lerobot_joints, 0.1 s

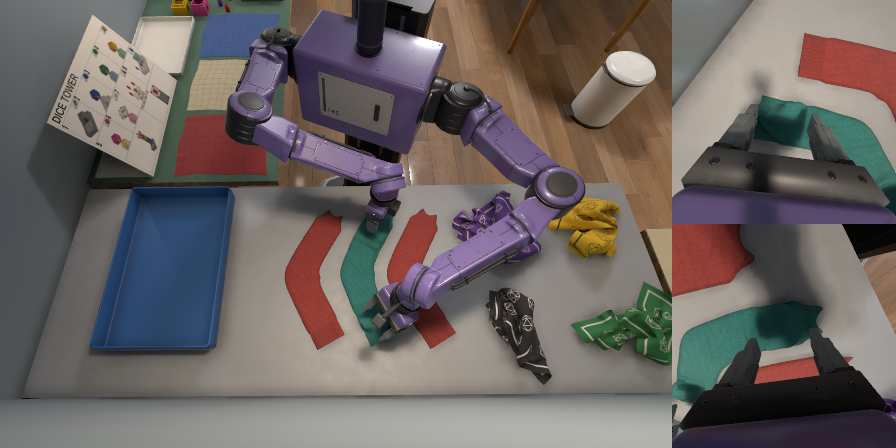R joints 105 -11 75 96 -52 -84 44, 301 154 846, 0 1 -100, -99 12 0, 70. L joints 97 62 73 102 74 63 -17, 573 253 852, 33 -26 -91, -62 -78 0, 70. Torso joints 676. Base. Camera 746 230 1757, -38 -18 -91, -40 91 -1
{"right_j1.pos": 105.3, "right_j2.pos": -10.6, "right_j3.pos": 74.8, "right_j4.pos": 96.2, "right_j5.pos": -52.1, "right_j6.pos": -83.8, "right_j7.pos": 43.5, "right_grip.pos": 74, "left_j1.pos": 97.4, "left_j2.pos": 62.4, "left_j3.pos": 73.1, "left_j4.pos": 101.8, "left_j5.pos": 73.9, "left_j6.pos": 63.5, "left_j7.pos": -17.0, "left_grip.pos": 75, "t1.pos": 675.5, "forward.pos": 0.0, "left.pos": 0.0, "turn_left.pos": 0.0}

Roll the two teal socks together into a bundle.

{"right_j1.pos": 105.2, "right_j2.pos": -10.9, "right_j3.pos": 74.5, "right_j4.pos": 96.2, "right_j5.pos": -52.6, "right_j6.pos": -83.6, "right_j7.pos": 43.9, "right_grip.pos": 74, "left_j1.pos": 97.7, "left_j2.pos": 62.3, "left_j3.pos": 73.0, "left_j4.pos": 101.3, "left_j5.pos": 74.1, "left_j6.pos": 64.3, "left_j7.pos": -17.8, "left_grip.pos": 74, "t1.pos": 675.6, "forward.pos": 0.0, "left.pos": 0.0, "turn_left.pos": 0.0}
